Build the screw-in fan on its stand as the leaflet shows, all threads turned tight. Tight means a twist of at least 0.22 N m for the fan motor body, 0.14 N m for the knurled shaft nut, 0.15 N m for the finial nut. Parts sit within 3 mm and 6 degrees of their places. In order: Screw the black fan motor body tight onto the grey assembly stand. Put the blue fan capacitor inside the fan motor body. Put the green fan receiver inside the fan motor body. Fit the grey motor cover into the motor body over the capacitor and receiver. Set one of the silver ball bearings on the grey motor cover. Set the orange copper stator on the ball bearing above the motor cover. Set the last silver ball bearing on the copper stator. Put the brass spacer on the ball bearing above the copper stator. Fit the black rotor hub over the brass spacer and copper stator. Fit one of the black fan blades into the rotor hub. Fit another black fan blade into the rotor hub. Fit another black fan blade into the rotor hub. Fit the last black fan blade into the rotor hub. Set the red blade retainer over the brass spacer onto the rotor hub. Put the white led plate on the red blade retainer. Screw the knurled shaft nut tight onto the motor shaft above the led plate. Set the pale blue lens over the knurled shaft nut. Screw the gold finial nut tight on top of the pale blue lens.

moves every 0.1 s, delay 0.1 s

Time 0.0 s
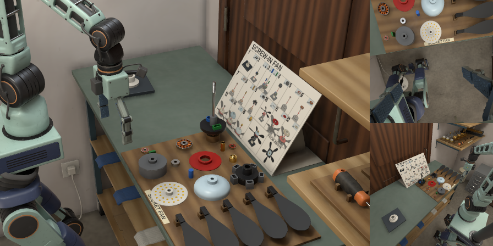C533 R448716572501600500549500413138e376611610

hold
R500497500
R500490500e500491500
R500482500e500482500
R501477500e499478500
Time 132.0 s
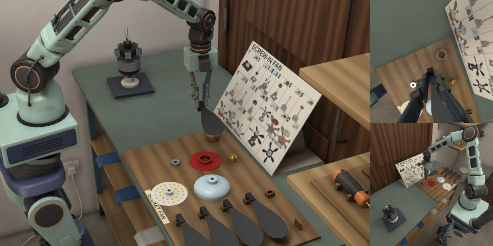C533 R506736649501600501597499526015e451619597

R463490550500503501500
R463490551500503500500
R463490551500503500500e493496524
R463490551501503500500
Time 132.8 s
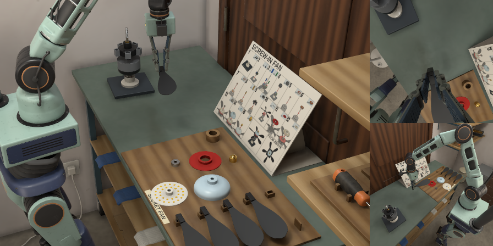C533 R473727694500600500599500517015e443614621

R462490552501503500500
R462490552501503500500
R463490551501503500500
R463490551501503500500e493514534
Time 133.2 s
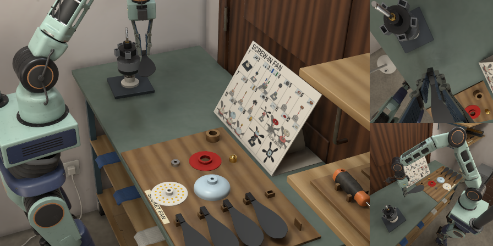C533 R456723716500600500599500513015e439617636

R465492548500503500500e493516534
R472499538
R481508526501501500500
R492514512
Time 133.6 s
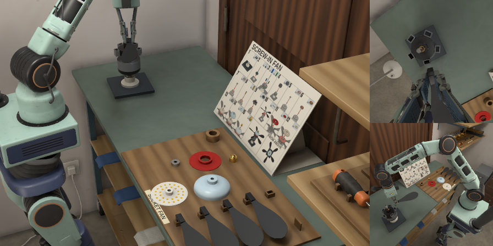C533 R442721735500600499600500509015e436623651

R498515503
R501510500
R501504499
hold
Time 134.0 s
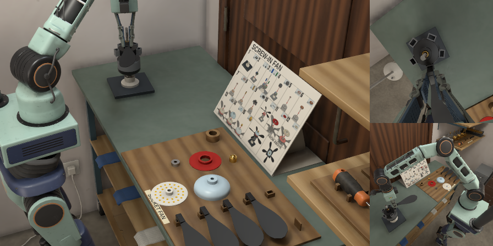C533 R441726737500600500600500509015e436626654

hold
hold
R499501501500501500500
R499503501500503500500
R499505500
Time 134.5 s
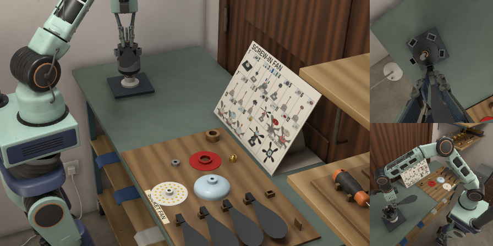C533 R441726737500600500600500508015e436626654

R499505500500501500500
R499505500500501499500
R499506500
R500506500500500500500
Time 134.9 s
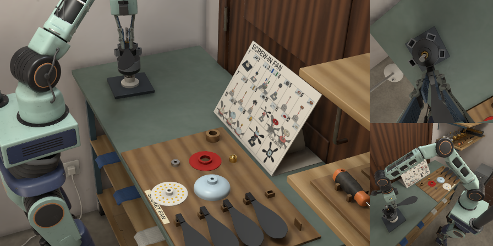C533 R440729737500600500600500506015e436627655

R501506500500499500500
R501506499
R500506500500498500500
R500505500
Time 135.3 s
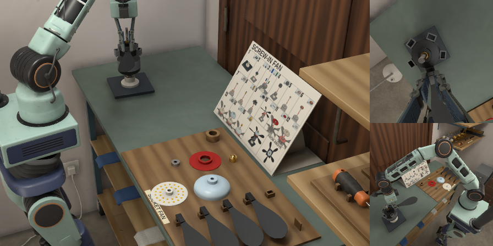C533 R441731737501600501600499506015e436627656

R501505500500499500500
R501506500500499500500
R500506500
R500504500
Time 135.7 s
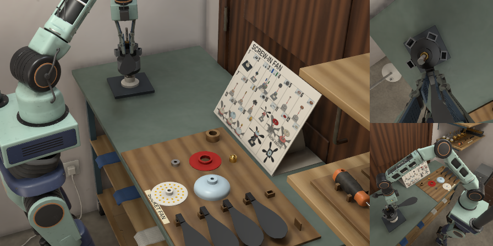C533 R441734737501600501600499509015e437628656

R500500500
hold
hold
hold
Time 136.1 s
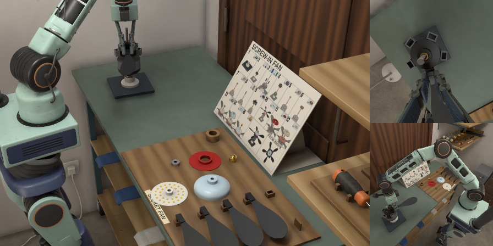C533 R441734737501600501600499509015e437628656

hold
hold
R500500500500500500516
hold
hold
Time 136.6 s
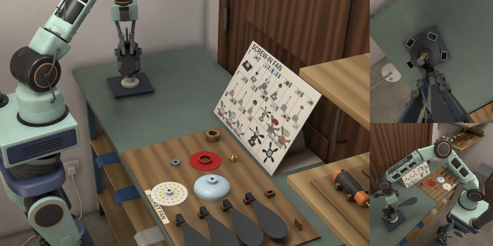C533 R441734737501600501600499509018e437628656

hold
hold
hold
R500496500
R500488500
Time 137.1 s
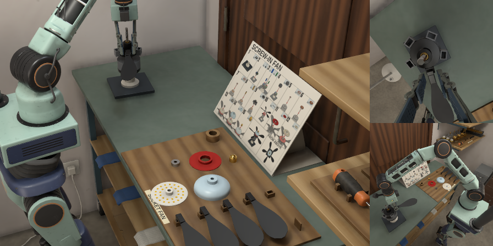C533 R441734737501600501600499509031e437628656

R503479496
R508471486500499500500
R516474472
R526490457500498501500
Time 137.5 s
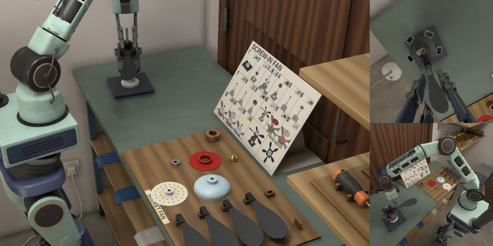C533 R443724733501600501600499510031e436624652

R531506449499497501500
R533511446499497500500
R532510446499497500500e508489463
R532510446499497500500
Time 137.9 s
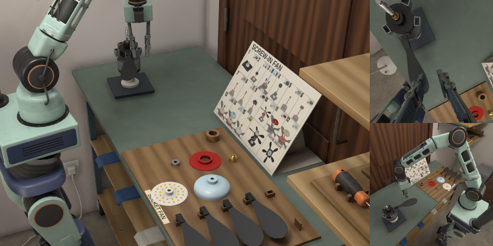C533 R457725711501600501599499514031e438616636

R534510445499497500500
R532510446499497501500
R533510445499497501500
R533511446500497500500
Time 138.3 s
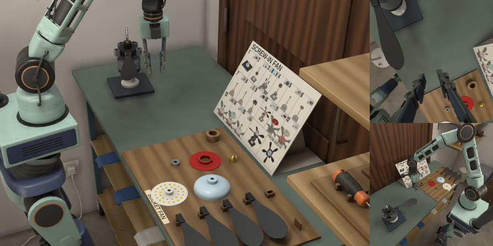C533 R471730687500600501598500518031e440612620

R532510446500497500500
R533510445499497500500e506502471
R533510447499497500500e508504472
R533511446499497500500e508505472
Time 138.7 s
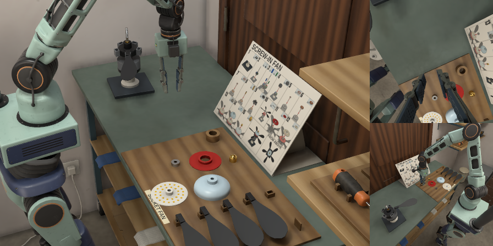C533 R486734662500600501597500523031e442612607

R533510445499497499500e508506472
R533510445500497499500e508508473
R532510447500498500500e508510474
R533510447499498500500e509513474
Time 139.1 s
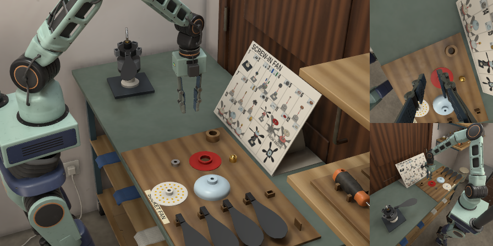C533 R500739638500600501596499528031e446615594

R533510446499497500500
R533510446500497499500
R533510446500497499500
R533510447500497500500
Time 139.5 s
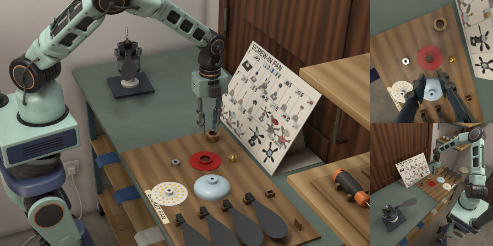C533 R515743614500600501595499532031e450621582

R533510447499497500500
R533510446499497499500
R533510446500497499500e511528476
R534510446500497499500e512532477
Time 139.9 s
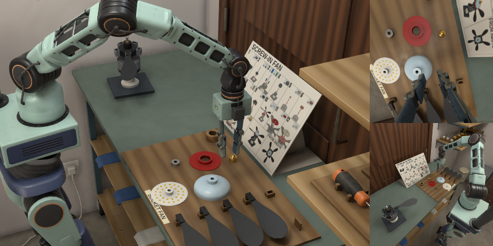C533 R529748590500600501593500536031e455632572

R530515452500497499500e513532483
R524524462e514533488
R516528476499499499500
R508525490
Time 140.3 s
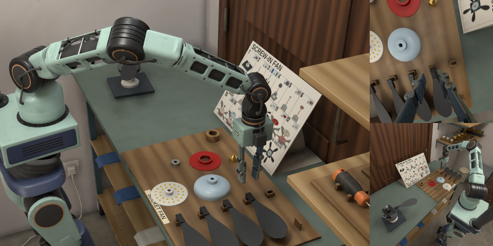C533 R541756570500600502592500539031e461647563

R502516500
R500507501
hold
R500500501
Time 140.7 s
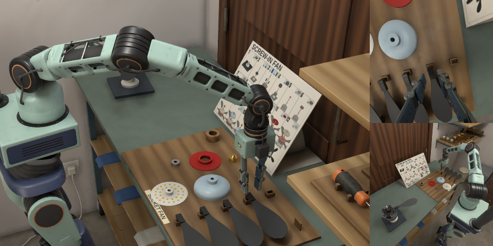C533 R542762569500600501592499540031e464652563

hold
hold
R500507500
R499515500
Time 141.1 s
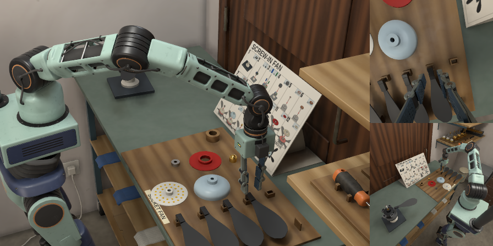C533 R542763569501600501592499540031e463652563

R499518500
R500516500
R500510500
hold
